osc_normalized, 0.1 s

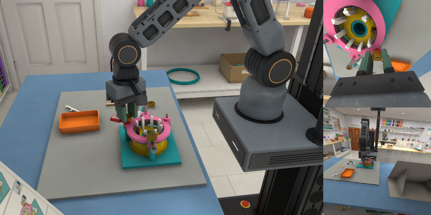R 495 66 111, 0 0 -100, 88 48 0, 25. Base. Camera 529 799 573, -15 -84 -52, -99 16 3

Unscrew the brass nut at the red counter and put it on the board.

[0.000, 0.000, 0.000, 0.003, 0.001, 0.356, 1.00, 0.000, 0.000, 0.000]
